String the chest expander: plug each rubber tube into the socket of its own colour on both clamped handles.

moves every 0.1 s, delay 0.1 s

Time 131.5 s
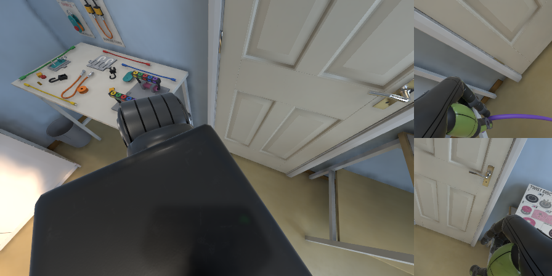C560 R639559224470594515545500589023t515521624i515574626m506543574r490540566l478539559e595545147 L467718346480596517450505413000t513465626i517448626m506456568r490459560l478459555e443602330 E562560

hold
hold
hold
hold
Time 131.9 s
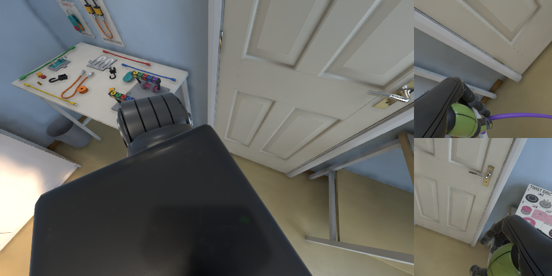C560 R639559224470594515545500589023t515521624i515574626m506543574r490540566l478539559e595545147 L467718346480596517450505413000t513465626i517448626m506456568r490459560l478459555e443602330 E562560

hold
hold
hold
hold
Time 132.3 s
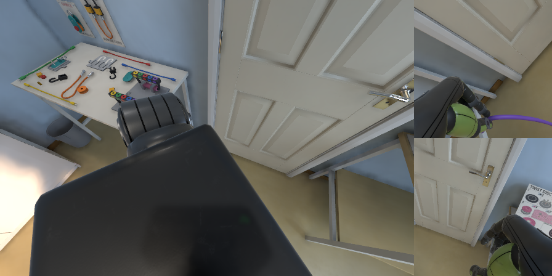C560 R639559224470594515545500589023t515521624i515574626m506543574r490540566l478539559e595545147 L467718346480596517450505413000t513465626i517448626m506456568r490459560l478459555e443602330 E562560

hold
hold
hold
hold
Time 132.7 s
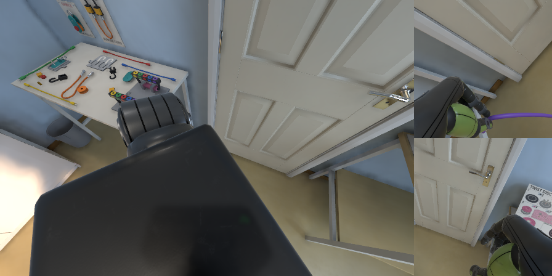C560 R639559224470594515545500589023t515521624i515574626m506543574r490540566l478539559e595545147 L467718346480596517450505413000t513465626i517448626m506456568r490459560l478459555e443602330 E562560

hold
hold
hold
hold
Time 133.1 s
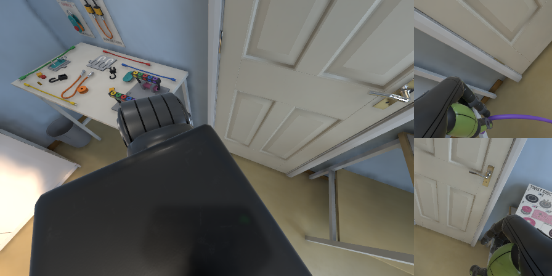C560 R639559224470594515545500589023t515521624i515574626m506543574r490540566l478539559e595545147 L467718346480596517450505413000t513465626i517448626m506456568r490459560l478459555e443602330 E562560

hold
hold
hold
hold
